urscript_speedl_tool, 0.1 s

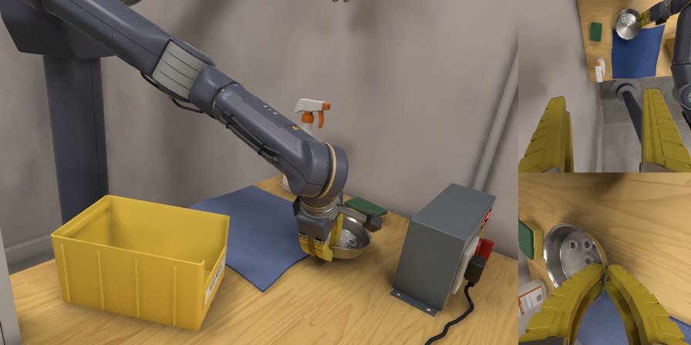R 170 414 652, 25 88 41, -46 48 -75, 1. L 150 -68 951, 0 100 0, -63 0 -78, 110. Camera 439, 3 37 93, 100 -9 0

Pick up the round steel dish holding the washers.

speedl(in_tool([-0.013, -0.048, -0.119, 0.18, -0.02, -0.02]), a=5) # right
rq_move(255) # right
speedl(in_tool([0.000, 0.000, 0.000, 0.00, 0.00, 0.00]), a=5) # left
rq_move(0) # left
